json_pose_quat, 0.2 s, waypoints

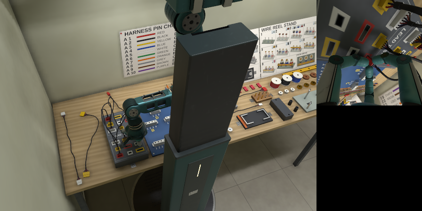R 124 180 838, 42 -6 -90, 91 2 42, 11, tips 0 -10 136, 14 8 139, -13 8 139. Base. Camera -630 386 1924, 61 -26 -75, -38 -93 2
{"arm": {"position": [0.124, 0.180, 0.838], "rotation": [0.176, 0.687, 0.692, 0.132], "gripper": 0.011, "thumb": [0.000, -0.010, 0.136], "index": [0.014, 0.008, 0.139], "middle": [-0.013, 0.008, 0.139]}, "base": [0.000, 0.000, 0.000]}

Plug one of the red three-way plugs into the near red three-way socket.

{"arm": {"position": [0.122, 0.179, 0.834], "rotation": [0.177, 0.687, 0.692, 0.130], "gripper": 0.000, "thumb": [0.000, -0.011, 0.137], "index": [0.006, 0.004, 0.135], "middle": [-0.007, 0.004, 0.135]}}
